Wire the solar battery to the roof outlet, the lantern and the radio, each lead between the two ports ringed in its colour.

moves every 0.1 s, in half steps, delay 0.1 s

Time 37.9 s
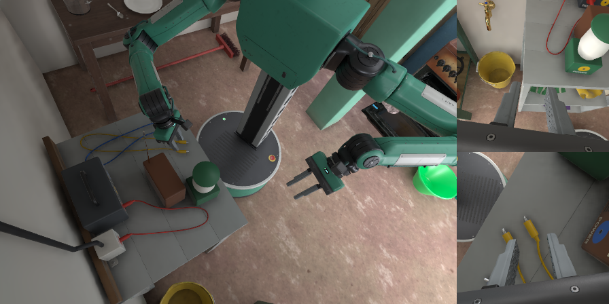C562 R494718358533594490471500404036e452692449 L578674305436571470458500591030e705629331

R497498504
hold
hold
hold
R508518503
R514538502500498500500
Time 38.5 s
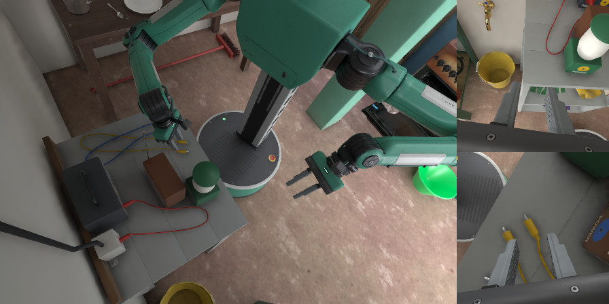C562 R494718358533594490471500404036e452692450 L578674305436571470458500591030e705629331

R516548501
R516548501e520526504
R513540500
R509530500
R503514501
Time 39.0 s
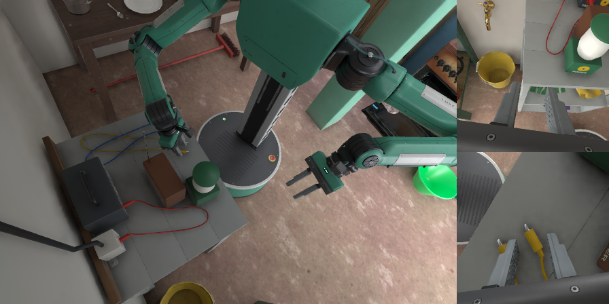C562 R498730358533594491472500404036e456697451 L578674305436571470458500591030e705629331

hold
hold
R500498504500500500464
hold
R501498502
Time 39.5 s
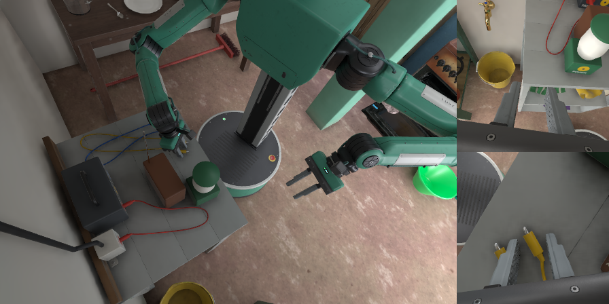C562 R499732358533594491472500404012e457698451 L578674305436571470458500591030e705629331

hold
hold
hold
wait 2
R490484507500506500500
R482468513501512497500
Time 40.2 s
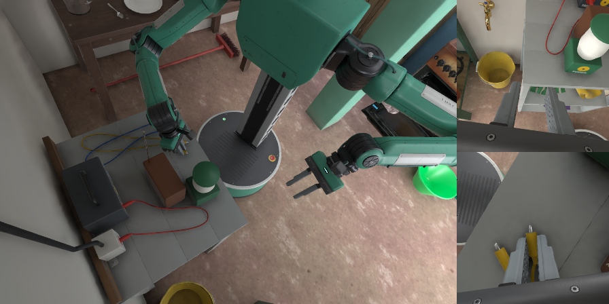C562 R499731358533594491471500404012e457698451 L578674305436571470458500591030e705629331

R476472514504522494500
R474482511507530492500
R472486507509534491500
R472488502507536492500
R474488502507534492500
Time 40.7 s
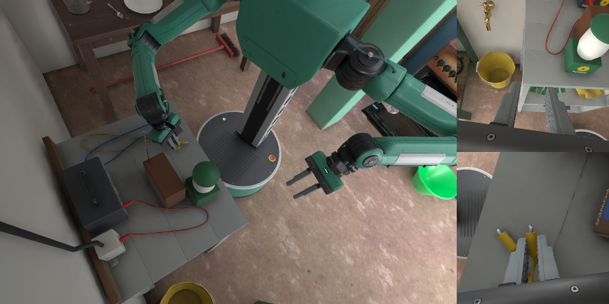C562 R491726360535593487448508415012e454696455 L578674305436571470458500591030e705629331

R473488500506534490500
R474488497506536490500
R476488496506536490500
R475488494506536490500
R474488493505536488500e507508505
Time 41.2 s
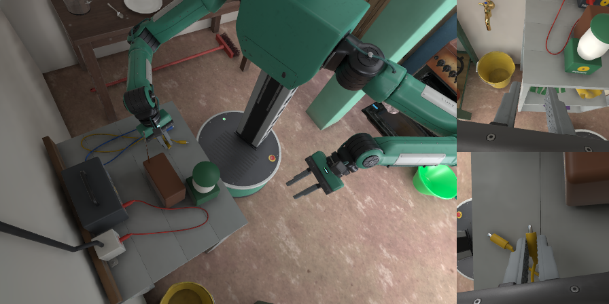C562 R484723358538590480424519438012e454697459 L578674305436571470458500591030e705629331

R475488490504536489500
R477488489504534489500
R476488487503534488500
R476488487503536488500
R478488486501536488500
